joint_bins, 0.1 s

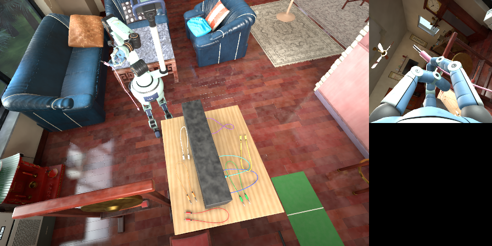R joints -21 -41 131 -98 69 -83, 309 -138 636, 68 -73 6, 3 -5 -100, 12, tips 0 28 99, 6 4 146, -7 4 146. Torso joints 304. Base. Camera 1237 47 1254, -50 11 -86, 35 93 -9

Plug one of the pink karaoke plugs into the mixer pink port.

130 128 128 128 126 128 32 128 128 128 128 128 128 128 128 128 128 127 136 126
